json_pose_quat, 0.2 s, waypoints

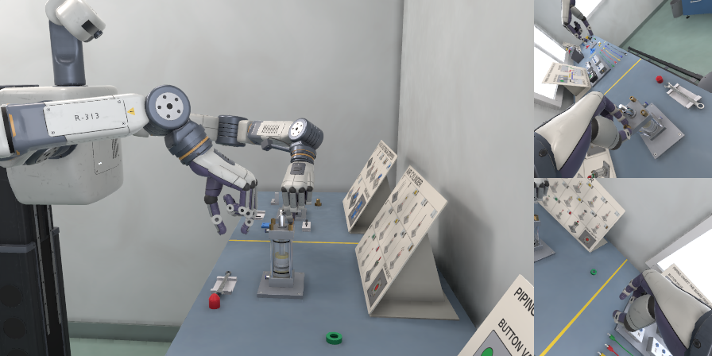R 501 -371 272, -1 0 -100, 98 17 0, 12, tips 15 28 124, 16 66 126, 7 44 74, -10 40 66, -22 39 60. L 583 20 175, 0 -1 -100, 18 98 -1, 0, tips 16 -36 124, 16 -56 126, 7 -45 63, -10 -41 57, -22 -41 51. Base. Camera 629 -1146 517, -9 98 -20, 100 9 -1
{"right": {"position": [0.501, -0.371, 0.272], "rotation": [0.003, -0.643, -0.766, 0.001], "gripper": 0.012, "thumb": [0.015, 0.028, 0.124], "index": [0.016, 0.066, 0.126], "middle": [0.007, 0.044, 0.074], "ring": [-0.010, 0.040, 0.066], "little": [-0.022, 0.039, 0.060]}, "left": {"position": [0.583, 0.020, 0.175], "rotation": [0.001, -0.088, -0.996, 0.004], "gripper": 0.000, "thumb": [0.016, -0.036, 0.124], "index": [0.016, -0.056, 0.126], "middle": [0.007, -0.045, 0.063], "ring": [-0.010, -0.041, 0.057], "little": [-0.022, -0.041, 0.051]}, "base": [0.000, 0.000, 0.000]}

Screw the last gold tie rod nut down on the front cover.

{"right": {"position": [0.501, -0.370, 0.273], "gripper": 0.011, "index": [0.015, 0.066, 0.126], "middle": [0.006, 0.043, 0.073], "little": [-0.021, 0.039, 0.060]}, "left": {"position": [0.583, 0.020, 0.176], "rotation": [-0.001, -0.108, -0.994, 0.006], "thumb": [0.016, -0.036, 0.123], "index": [0.016, -0.057, 0.126], "little": [-0.021, -0.041, 0.051]}}
